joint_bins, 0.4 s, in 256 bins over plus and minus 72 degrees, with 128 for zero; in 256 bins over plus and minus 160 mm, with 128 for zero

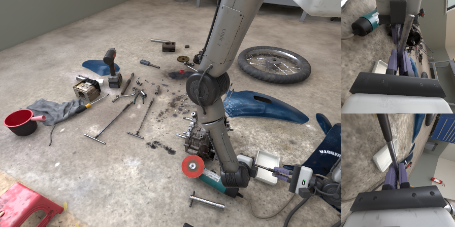R joints -2 17 -58 52 79 -71 -67, 35 -105 140, -72 49 -49, -54 3 84, 9. L joints -8 -1 -25 41 -102 76 -95, 78 -15 165, -43 -87 -25, -67 12 74, 10. Torso joints 11. Base. Camera 541 -349 839, -73 -11 -68, -16 99 0

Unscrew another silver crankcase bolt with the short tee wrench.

128 128 128 127 128 128 128 0 127 126 134 128 123 129 218 0 129 128 128 128
